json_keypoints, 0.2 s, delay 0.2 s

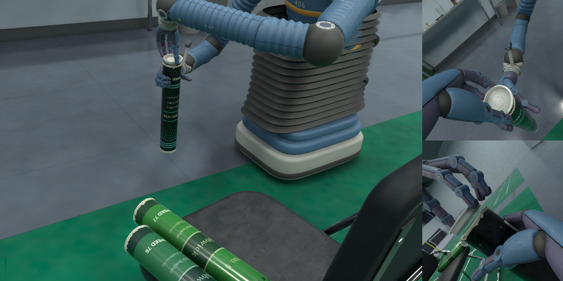R 687 -7 501, 17 98 6, 98 -17 -4, 65, tips 10 2 144, 22 84 142, 6 80 142, -9 82 137. L 706 -6 580, -17 3 -98, 16 99 0, 75, tips 19 -26 148, 24 -107 143, 6 -124 142, -11 -98 138. Camera 1385 1251 1080, -49 -71 -50, -84 53 7
{"right": {"points": [665.8, -124.5, 492.9, 645.1, 0.7, 502.2, 728.3, -13.8, 499.0], "thumb": [9.6, 2.3, 144.3], "index": [21.8, 83.9, 141.7], "middle": [5.6, 79.9, 141.7], "ring": [-9.3, 82.4, 136.9]}, "left": {"points": [727.1, -9.4, 698.1, 713.9, 40.7, 579.9, 698.9, -52.9, 579.9], "thumb": [18.8, -26.1, 148.2], "index": [24.4, -107.2, 142.8], "middle": [6.1, -124.4, 141.6], "ring": [-10.6, -98.3, 137.7]}}

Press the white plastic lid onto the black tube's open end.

{"right": {"points": [665.8, -124.7, 493.1, 652.4, -0.8, 502.1, 721.0, -12.8, 499.5], "thumb": [9.8, 9.3, 145.3], "index": [21.3, 77.4, 141.3], "middle": [5.6, 80.1, 141.7], "ring": [-9.3, 82.1, 136.9]}, "left": {"points": [725.9, -9.5, 696.6, 713.5, 38.2, 578.0, 699.2, -51.9, 578.4], "thumb": [19.0, -28.2, 148.1], "index": [24.3, -104.7, 143.3], "ring": [-10.7, -98.1, 137.7]}}
